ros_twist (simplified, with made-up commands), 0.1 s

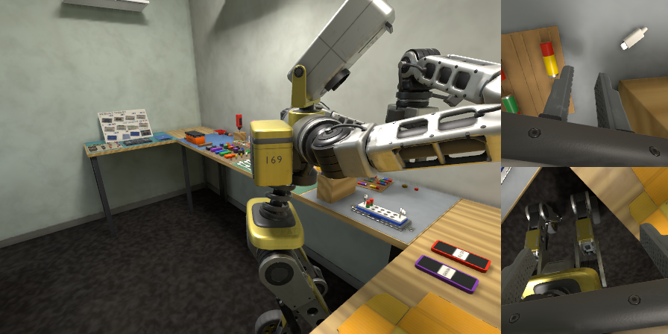R 240 -160 310, 0 0 -100, 0 -100 0, 110. L 423 285 63, -6 -19 -98, -94 -32 12, 24. Base. Camera -160 -718 498, 4 94 -33, 100 -6 -4

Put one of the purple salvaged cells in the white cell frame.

right_twist: {linear: {x: 0.000, y: 0.000, z: 0.000}, angular: {x: 0.00, y: 0.00, z: 0.00}}
right_gripper: {position: 0.110}
left_twist: {linear: {x: -0.005, y: 0.100, z: -0.012}, angular: {x: 0.39, y: 0.01, z: 0.63}}
left_gripper: {position: 0.024}
cmd_vel: {linear: {x: 0.000, y: 0.000}, angular: {z: 0.00}}
